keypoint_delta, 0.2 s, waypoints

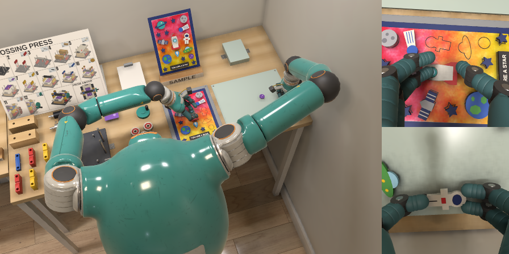R 329 1375 958, 1 100 1, -27 -1 96, 36, tips 0 -28 129, 12 25 130, -12 26 131. L -49 1331 897, 56 81 16, 27 1 -96, 27, tips 0 22 145, 12 -21 146, -12 -23 149. Base. Camera 1381, -4 85 53, 100 4 0

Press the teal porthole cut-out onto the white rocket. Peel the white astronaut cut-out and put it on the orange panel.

R500496500495499514503499485t500504499i500497499m500496499 L500494500501499495499500503t500500500i500499500m500501498 B500500500
